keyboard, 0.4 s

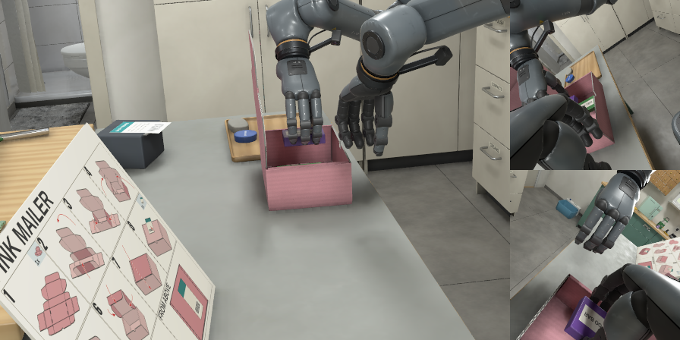R 69 423 1323, 0 100 -2, 5 -2 -100, 42, tips 17 16 123, 26 74 125, 6 75 124, -15 75 121. L 165 405 1189, 0 100 0, 31 0 -95, 31, tips 17 -23 124, 26 -71 124, 6 -71 124, -15 -71 121. Base. Camera 1321, -2 35 94, 100 7 0

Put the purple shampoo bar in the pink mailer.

R> d1 f24 s1 x15
